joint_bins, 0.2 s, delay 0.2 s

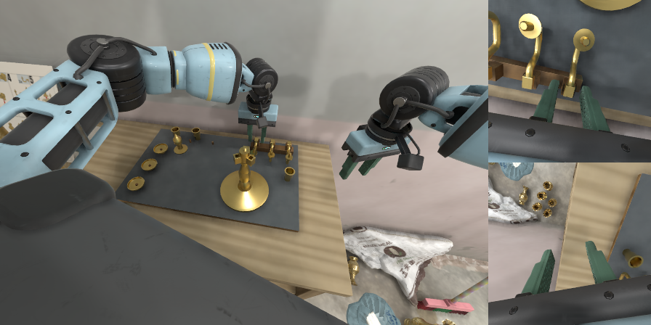R joints 121 22 -97 85 -83 87 -157, 542 -92 127, -1 0 -100, -63 78 0, 45. L joints 121 27 -109 73 -81 75 -121, 610 198 70, 2 0 -100, -27 96 -1, 30. Torso joints 428. Base. Head 26 50. Camera 172 34 493, 58 28 -76, 43 -90 0

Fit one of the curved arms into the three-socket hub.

128 128 128 128 128 128 128 104 129 129 127 130 126 127 130 1 128 128 128 128 128 128
